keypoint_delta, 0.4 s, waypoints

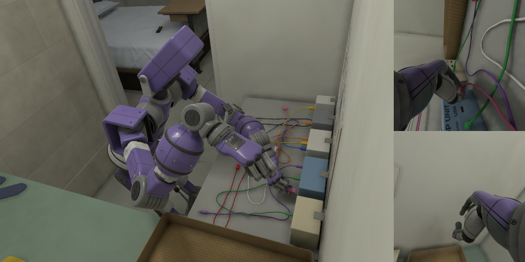R 84 568 504, 40 89 -23, 55 -43 -72, 10, tips 17 29 107, 18 65 108, 7 43 74, -10 41 66. L 218 959 777, 68 68 -28, 35 4 94, 7, tips 14 -31 124, 16 -61 126, 6 -45 63, -10 -43 56. Base. Camera 1015, -9 62 78, 99 15 0

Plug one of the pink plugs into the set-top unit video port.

R500500500498501504503498497t500499500i500501500m500500500r500500499 L503499499494502492499502505t502490498i501510497m500500500r500500500
